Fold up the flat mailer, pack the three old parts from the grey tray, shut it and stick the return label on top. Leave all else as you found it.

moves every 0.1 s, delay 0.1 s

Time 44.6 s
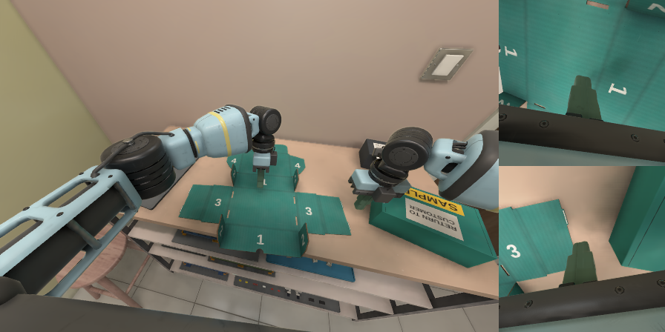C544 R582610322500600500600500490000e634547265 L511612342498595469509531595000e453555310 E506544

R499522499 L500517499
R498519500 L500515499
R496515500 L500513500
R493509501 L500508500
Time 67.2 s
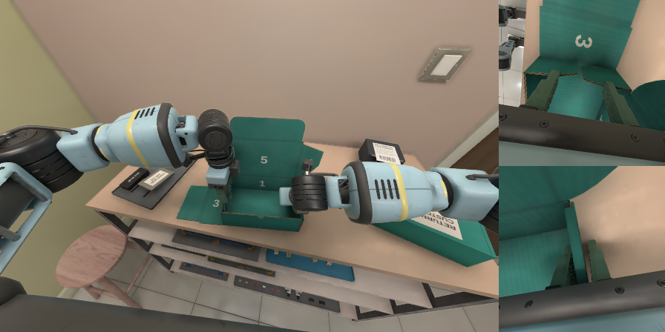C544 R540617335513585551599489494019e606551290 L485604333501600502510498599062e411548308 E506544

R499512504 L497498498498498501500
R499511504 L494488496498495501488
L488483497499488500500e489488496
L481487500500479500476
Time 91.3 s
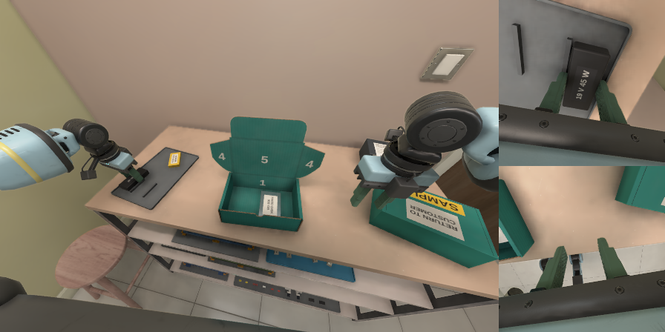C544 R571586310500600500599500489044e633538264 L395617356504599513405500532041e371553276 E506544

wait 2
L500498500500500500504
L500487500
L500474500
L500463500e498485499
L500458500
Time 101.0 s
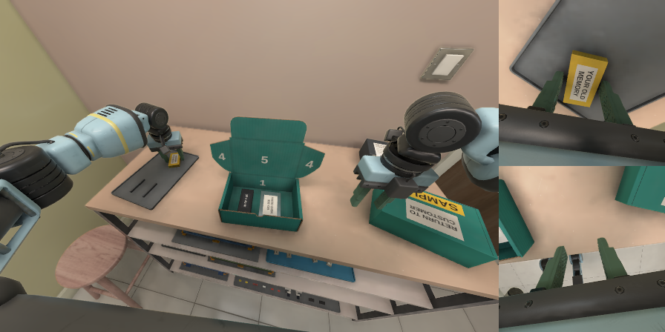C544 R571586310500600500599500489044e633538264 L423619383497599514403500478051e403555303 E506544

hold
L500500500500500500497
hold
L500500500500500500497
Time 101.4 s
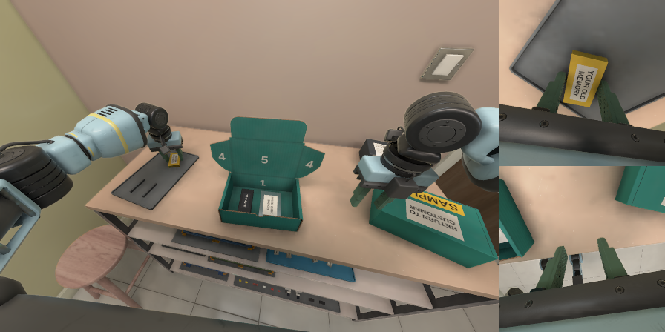C544 R571586310500600500599500489044e633538264 L423619383497599514403500478045e403555303 E506544

hold
L500500500500500500497
hold
L500500500500500500497
hold
L500498500500500500497
L500487500
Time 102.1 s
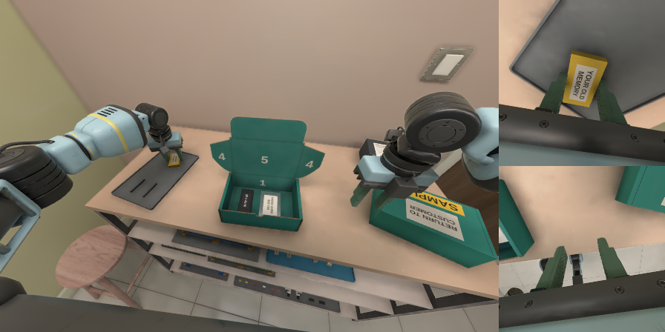C544 R571586310500600500599500489044e633538264 L423619383497599514403500478041e403555303 E506544

L500473500
L500461500
L500457500
L500461500
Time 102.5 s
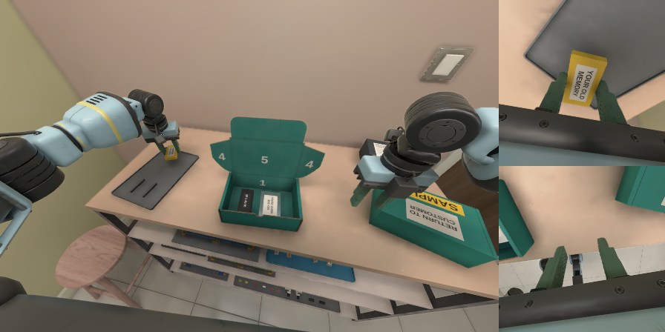C544 R571586310500600500599500489044e633538264 L423604384497599514403501477041e401549303 E506544

L500470499
L500484499
L500495500
hold
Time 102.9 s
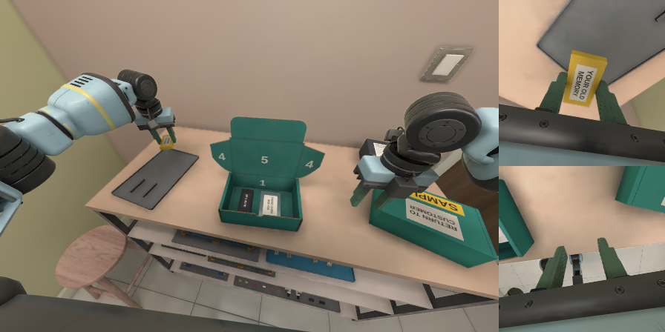C544 R571586310500600500599500489044e633538264 L423596383497599514403501478041e401546303 E506544

hold
L504491493
L509482483500501500500e487490494
L517484468500504500500e477492487
L523492454500507500500e471498482
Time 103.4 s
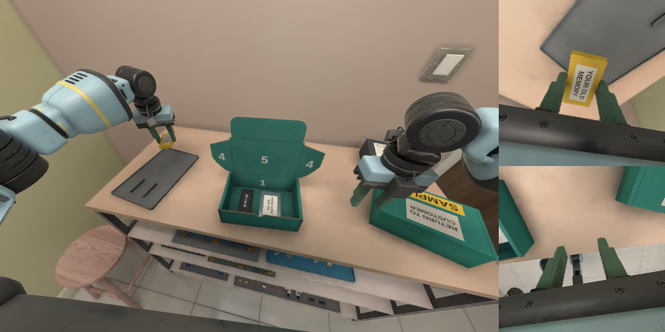C544 R571586310500600500599500489044e633538264 L426591379498599514402501479041e396543299 E506544

L527497448500510500500e473501482
L529499446499511500500e478501484
R500500500 L530501445499511500500
L531501446499511500500
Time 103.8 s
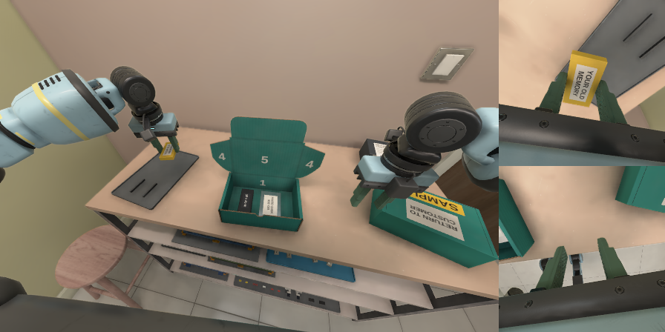C544 R571586310500600500599500489044e634538264 L438589357499599514400500493041e386543292 E506544

L536501450499510500500
L541502455499509500500
L547502464499507500500e516499513
L551503473499505499500e527498520
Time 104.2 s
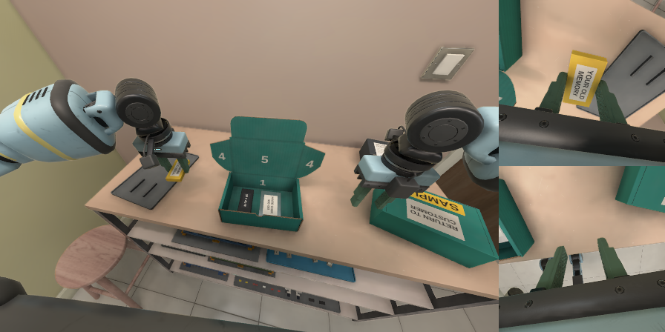C544 R571586310500600500599500489044e634537264 L454589337501599514400500507041e388544294 E506544

L555503482499503499500e538499525
L556504489e544501526
L557503495e547500524
L557504497e549501521
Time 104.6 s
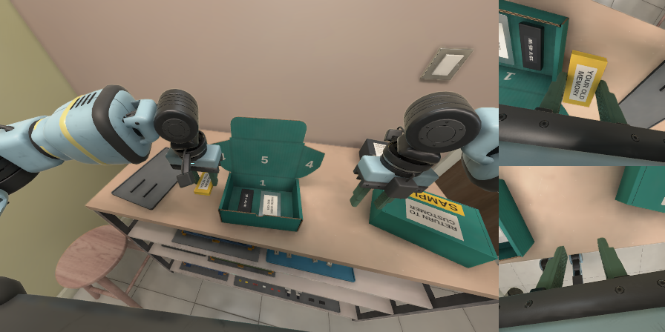C544 R571586310500600500599500489044e633538264 L478591330502599514401500511041e406544305 E506544

L557503498e552500518
L556503498
L555503497
L552503497
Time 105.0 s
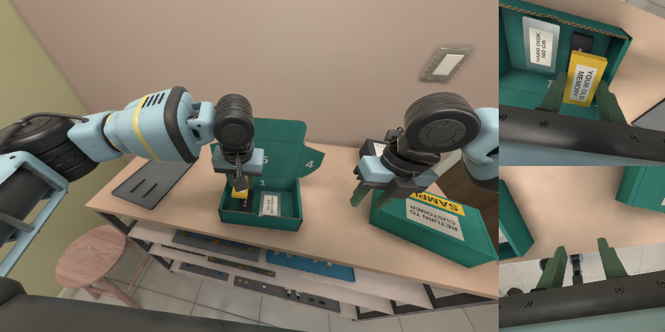C544 R571586310500600500599500489044e633538264 L503592329502599513401500511041e429544311 E506544

L541502498
L529501499
L515501500
hold
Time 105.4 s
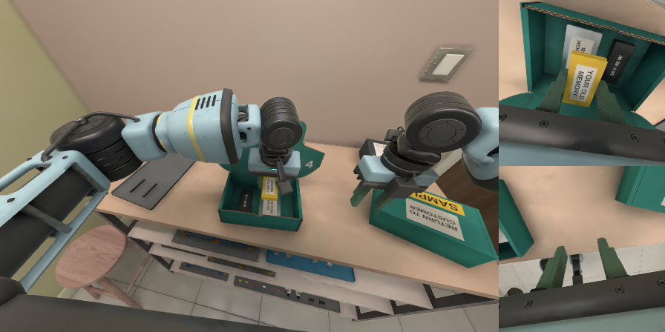C544 R571586310500600500599500489044e633538264 L519593329502599513401500511041e442545312 E506544

hold
hold
L500511501
L501524503e500509500
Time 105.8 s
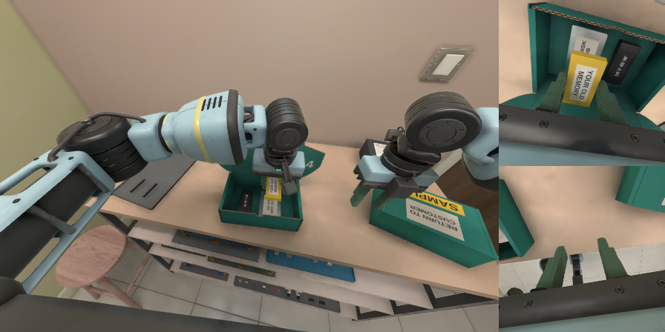C544 R571586310500600500599500489044e633538264 L519593329502599514401501511041e442546312 E506544

L501534503
L501536502
L500534500
L500528500
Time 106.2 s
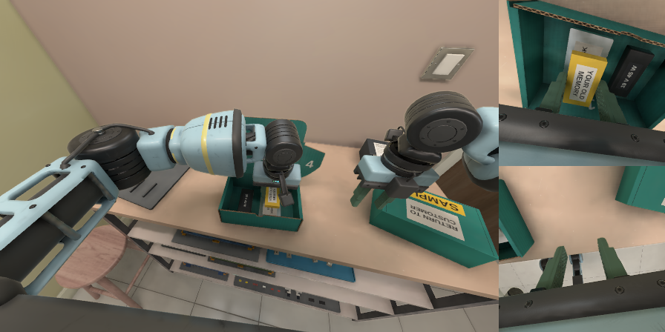C544 R571586310500600500599500489044e633538264 L519608329502599513401500511041e442553311 E506544

L500521501
L500516500
L500509500
L500503500500500500513
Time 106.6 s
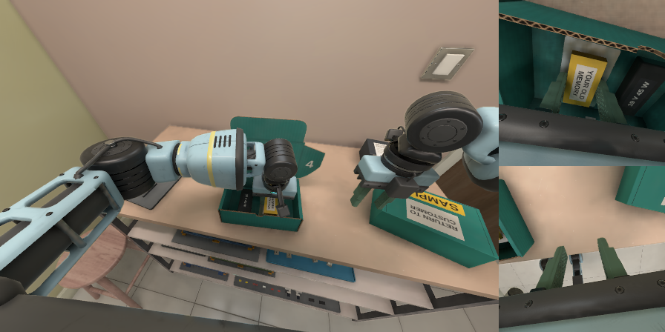C544 R571586310500600500599500489044e633538264 L519616330502599514401500511042e442557311 E506544

hold
hold
hold
L500497500
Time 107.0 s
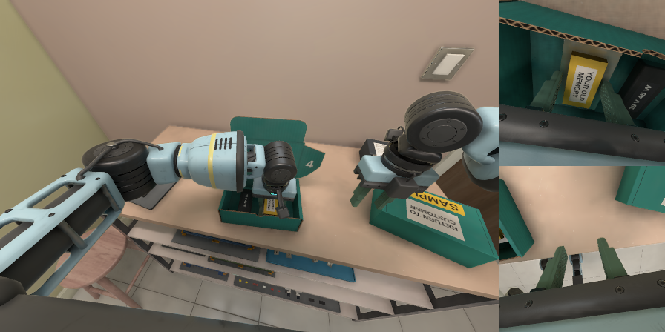C544 R571586310500600500599500489044e633538264 L519617329502599514401500511054e442557311 E506544

L500487500
L500474499e499483502
L500461498e498476502
L499455498e499475502
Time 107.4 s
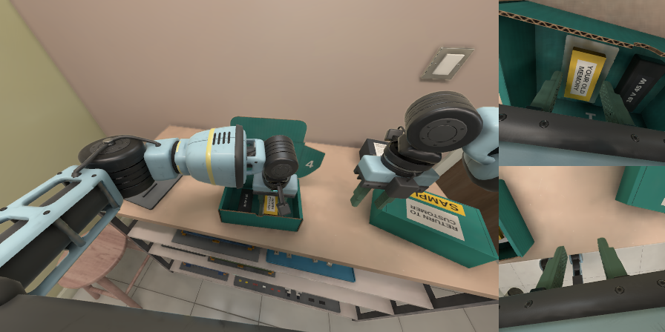C544 R571586310500600500599500489044e633537264 L519609329502599514401500511054e442551312 E506544

L499461498
L500471499
L500484500
L500495500
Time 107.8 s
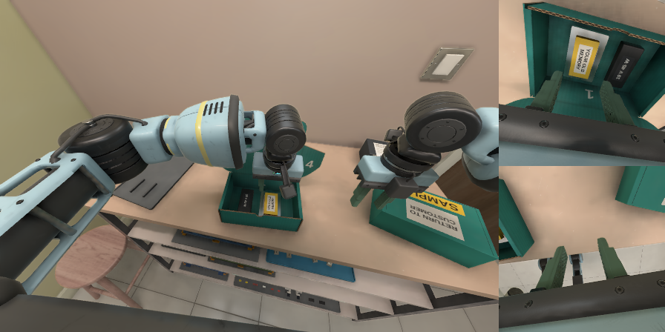C544 R571586310500600500599500489044e633538264 L519594329502599514401501511054e442544312 E506544

hold
hold
B499500500
B490502499
B476505496
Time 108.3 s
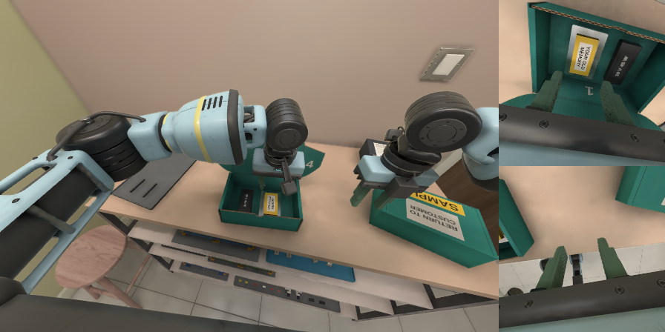C544 R571586310500600500599500489044e633538263 L519594329502599513401500511054e442544311 E506544

B463508494
B459509494
B465508495
B480504497
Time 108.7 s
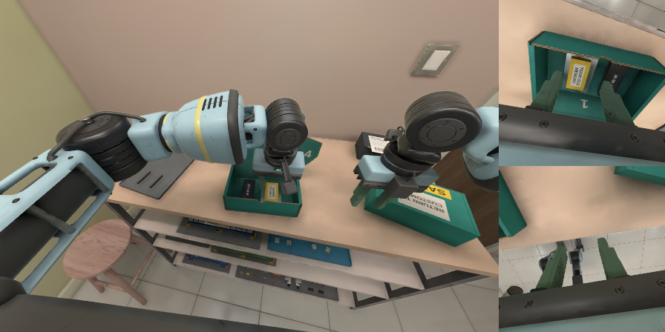C544 R571586310500600500599500489044e633538264 L519593329502599514401500511054e442544312 E506544

hold
hold
hold
hold
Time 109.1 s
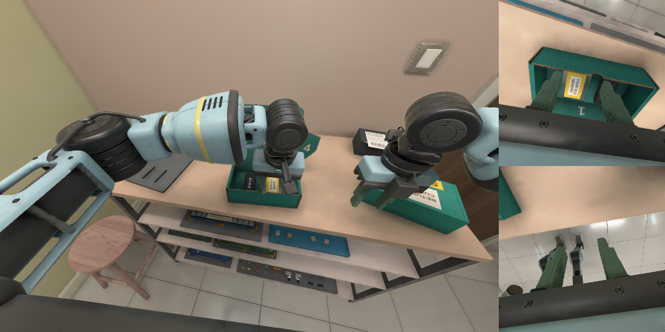C545 R571586310500600500599500489044e633538264 L519594329502599513401500511054e442544311 E506544

hold
hold
hold
R499498501503492502500 L488495502502508498500
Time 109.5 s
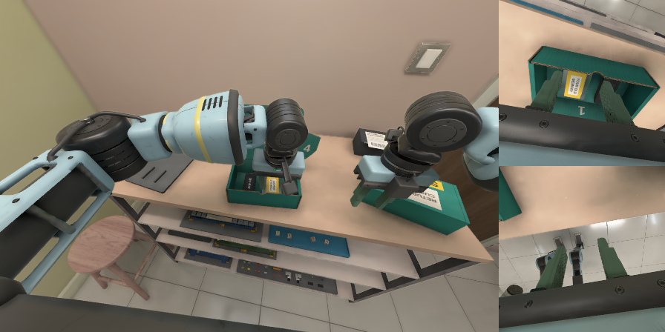C544 R571586310500600500599500489044e633538264 L519593329502599513401500511054e442544312 E506544

R497494500505484505496 L473489503503516496500
R496491500507477507500 L461484504504523494500
R495491501509473508500 L457482505505527492500
R495491503510471508500 L455482506506528492500
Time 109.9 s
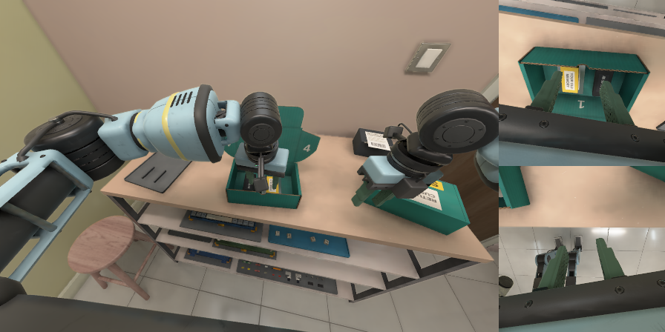C544 R570583310491599507599508515040e637539259 L507588330513598517407506537054e421544310 E506544

R496490505510471508500 L455482507506529493494e439500480
R497489510509471508500 L457482511506529493500e445500477
R497489517509471509500 L460482516506529492500
R498488527510471509500 L463484522506529492500
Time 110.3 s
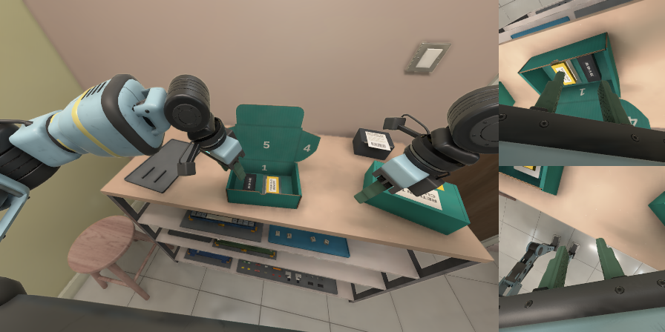C544 R568578314474596514581514557040e639541255 L488580334532593516432511572048e397545300 E506544

R499488534510471508500e494501511 L465485527506529493500
R500487541510471508500 L467485532506529493500
R501486546510471508500 L469485536506529493492
R501487549509471508500 L470487538506529493500
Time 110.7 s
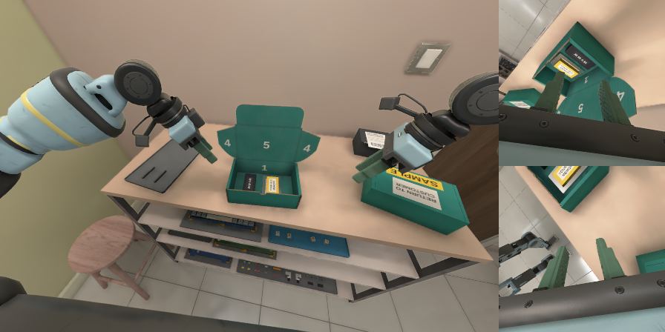C544 R568573329456589512548512587040e635542263 L472574346548588506470510595048e390548296 E506544

R499488550509472508500 L474487539506528493500
R494493551508478507500 L488492540505521495500
R488499549505486504500e460496539 L505498541504514497500
R485503540503494502500 L516502535502507499500
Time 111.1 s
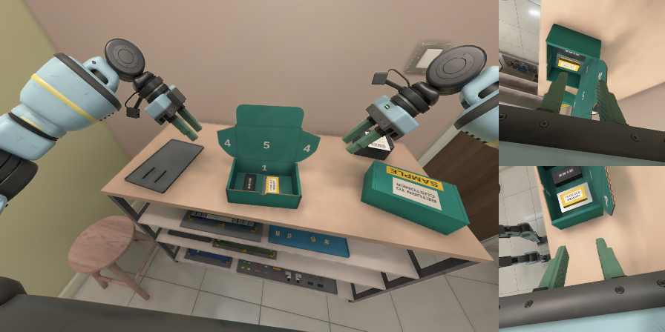C544 R566569351443582504513504599040e620543280 L464569363557582493506504600040e402547303 E506544

R487504530 L517504525501502500500
R493503515501500499500 L511502513
R497501504
R500500500 L501500500
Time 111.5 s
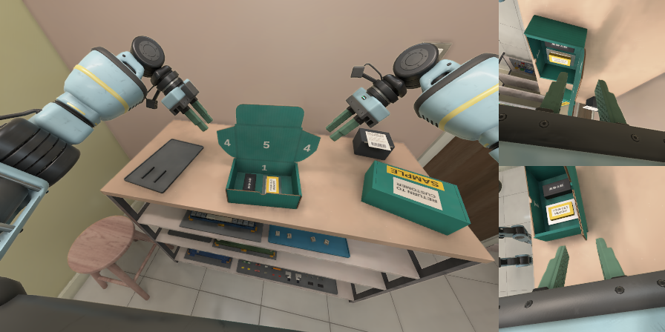C544 R561570361443582503509503600040e611542286 L469570372557582492510503599040e411545307 E506544

hold
R500501501 L501502500
R495507502 L505508499
R491513502500500500494 L509514497501500500494e497505499
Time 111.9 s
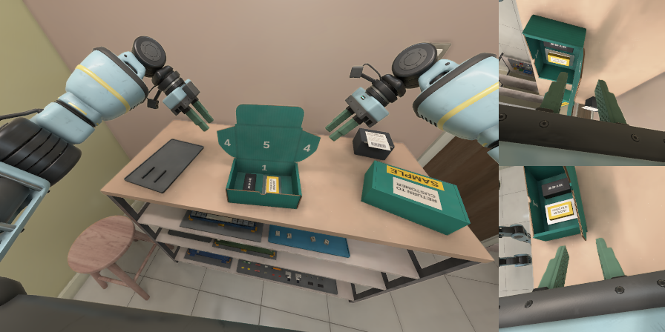C544 R561570362443582504510502600040e611542286 L470571372557582492509503600040e411546307 E506544

R488517502 L512518497
R488517502501500500500 L513517497
R488517502 L512517497
R490513501500500500466 L510514499500499500466
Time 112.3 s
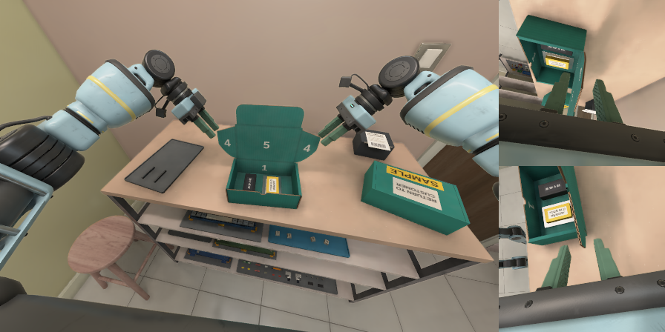C544 R556578362443582504509502600034e610546287 L475579370557582493509502600034e411549307 E506544

R494507500 L506508500
R499503500
hold
R501500499500501500500 L500500499500499500500
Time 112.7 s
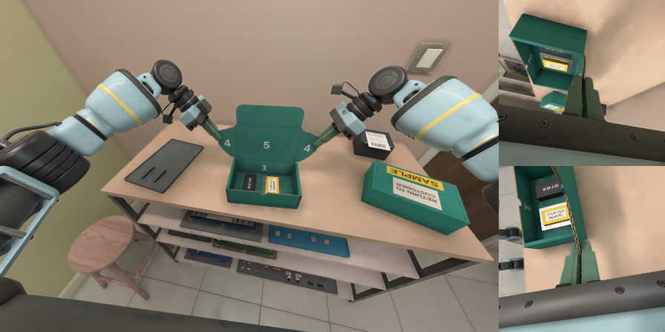C544 R554580363443582504509502600002e609547287 L477582370557582493509502600002e412551307 E506544

R500500496500510500500 L500500495501491500500
R498500492500519499500 L500500490501481500500
R497500488500525499500e528497479 L502500486501475499500
R495500487500528499500e526493479 L503500486501473499500
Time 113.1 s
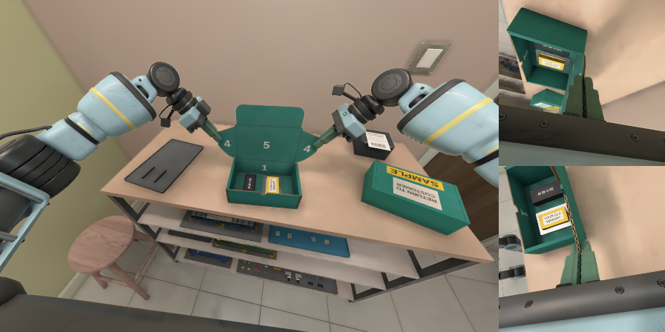C544 R553580360445582515528501596002e618548281 L477582368556582505489501599002e402553302 E506544

R494500488500529499500 L504500486500473499500
R493500489499529499500 L506500487500472499500e482493490
R491500490499528500500 L507500487500472500500e491492495
R490500491500528500500 L508500488500472500500e498495499
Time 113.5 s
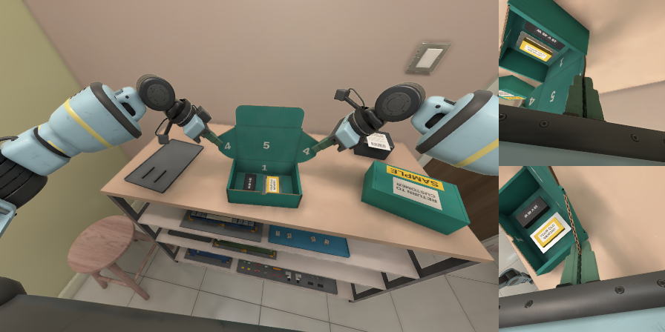C544 R551580355456582538565500576002e625544275 L479581362549582529449500586002e394551298 E506544

R489500492500529500500 L509501489500472500500e504496503
R488500493500529500500 L510501490500473500500e510496507
R488499495500528500500 L511501492500473499500e516497510
R487499496500528500500 L512501493500472499500
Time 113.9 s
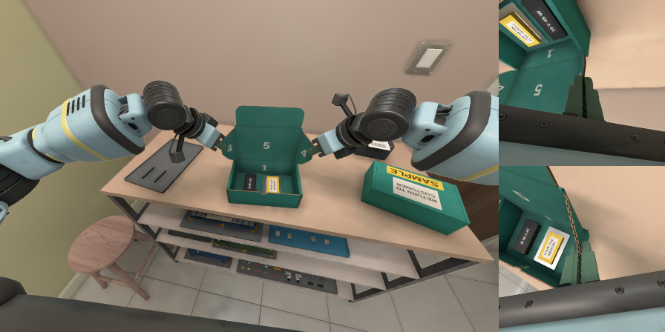C544 R546580351476581553591499542002e622541278 L482581358533581548418499558002e397549300 E506544

R487499497500528500500 L513501494499472500500
R486500498500528501500 L513501495500472499500
R486501498503527501500 L512503495502474499500
R487503496507524500500 L511505494506477498500
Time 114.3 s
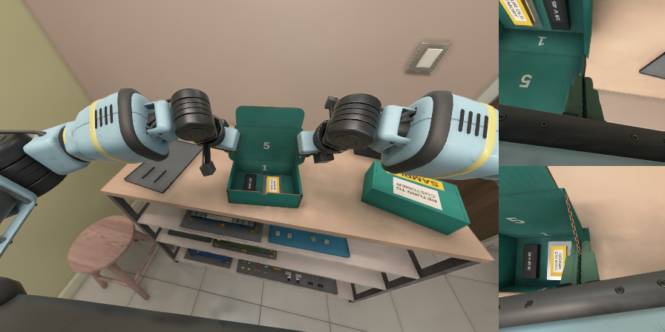C544 R541581350499581559600500501002e610540286 L488581355511580558402500519002e409549306 E506544

R491507492513515500500e485504509 L507509491512485497500e514507505
R495511489519506499500 L502513488518494497500e501512499
R498514487522501497500 L500516487521498497500e495518496
R498515488523500497500 L499517488522499497500e497520496
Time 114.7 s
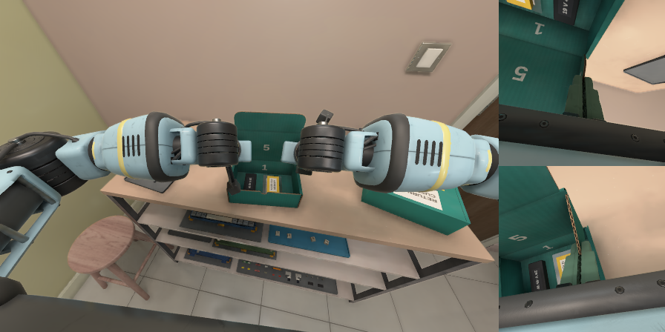C544 R538584346512565575598503482002e607544289 L490585351502565576400502501002e412554307 E506544

R498517490523500497500 L499519490522500497500e498522496
R498518491522500497500 L499519491521500497500e500524496
R499517492520500497500 L499518492520500497500e503523496
R499515494518500497500 L500516494517501498500
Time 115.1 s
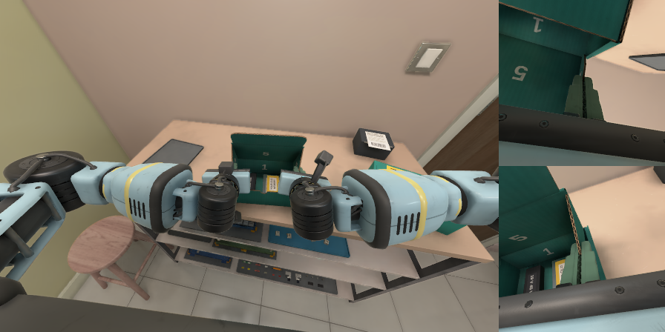C544 R537591341513536592599505484002e605554289 L489592346503535594400505501002e413564305 E506544

R499509497511500498500 L500510496510501499500
hold
hold
R500500501 L501501500499500500520
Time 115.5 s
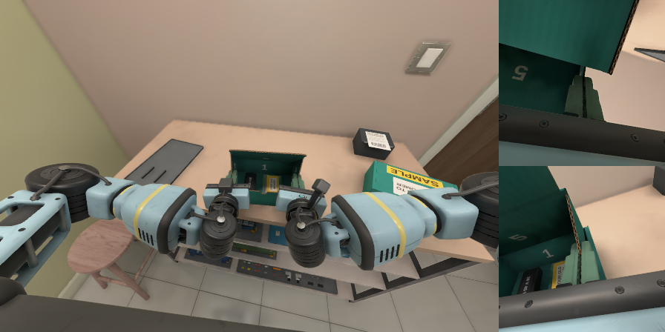C544 R537594339514523596599506484002e603557290 L489595345503522597400506502002e413567304 E506544

hold
L500501500
hold
L499500499500500500500
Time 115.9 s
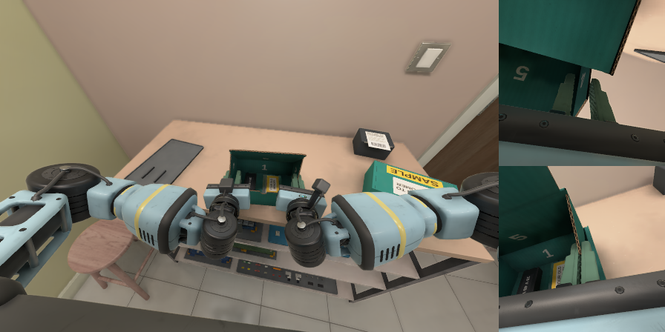C544 R537594340514523596599506485002e603557290 L490596344504523597400506502022e413567304 E506544

L499498490
L498496481
L498494477e503501500
L497494480499501501500e502498500
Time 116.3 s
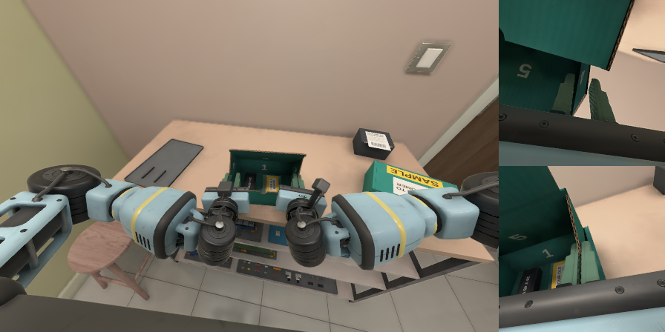C544 R537594340513523596599506485002e603557290 L489594339504523597400506503022e414568304 E506544

L491495490492503505500e488488499
L483495501485506511500
L477493506480508515500
L475492506477510516500
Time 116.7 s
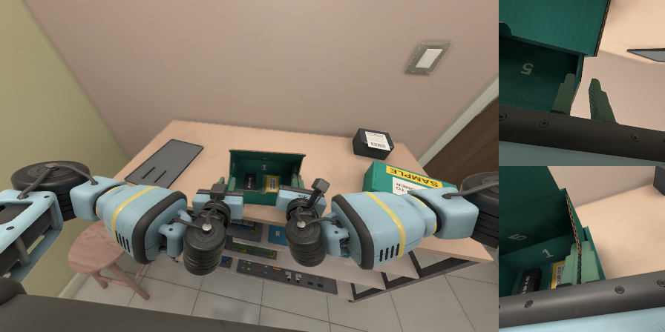C544 R537595340513523596599506485002e603557290 L484592336506538592400496509022e404559302 E506544

L480488507479513518500
L486485509481516520500
L492481511484520521500e487460493
L497478513486523521508
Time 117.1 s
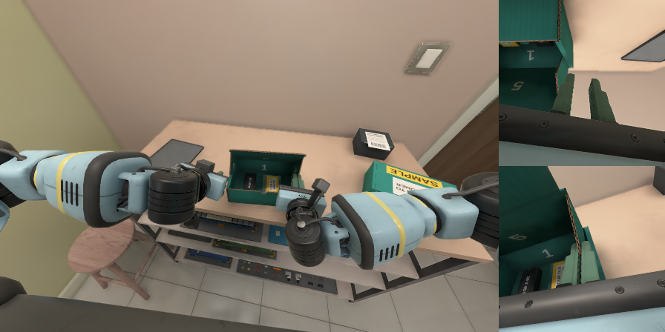C544 R537595340514523596599506485002e603557290 L476586340509566574409476533022e394543298 E506544

L499477513488524522500
L499478513488525522500
L500477514488525522500
L502476515488525521500
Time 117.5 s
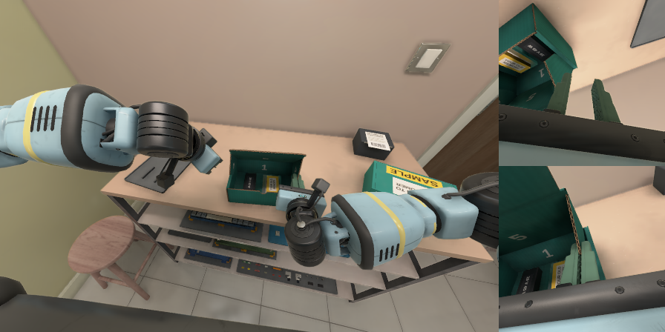C544 R537595340514523596599506485002e603557290 L476576346510582556438461568030e396531299 E506544

L507476517488526520500
L512477519488528518521
L519477521488529515500
L527479521489527513540
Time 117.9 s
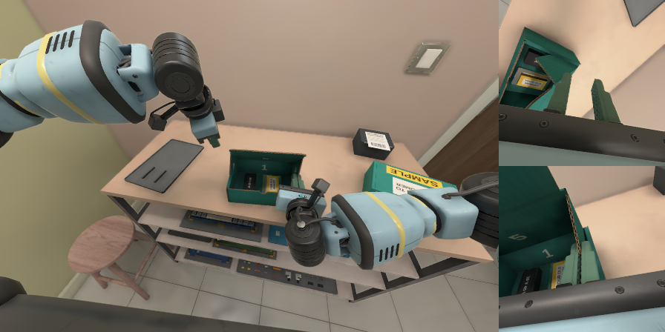C544 R537595340514523596599506485002e603557290 L480566353505593536481465592039e409523303 E506544

L536488513493519509533e550488512
L544497502497511505524e545492508
L548503494499505502500e543496506
L547506489
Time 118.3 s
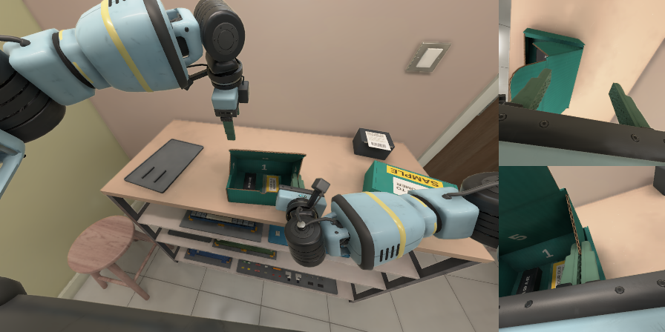C544 R537595340513523596599506485002e603557290 L496561357502597526509474596085e430519308 E506544

L533511483
L517513478
L504518477
L499524480
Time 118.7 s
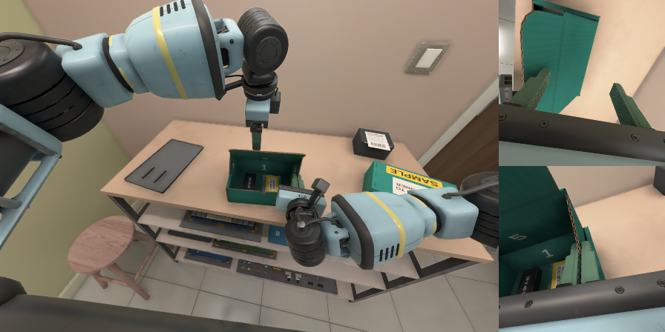C544 R537595340513523596599506485002e603557290 L509566349502596526509474596084e435521309 E506544

L499530487502500499500
L500533495505500499494
L500532501504500500500e498513503
L500528505503500500460e500509502
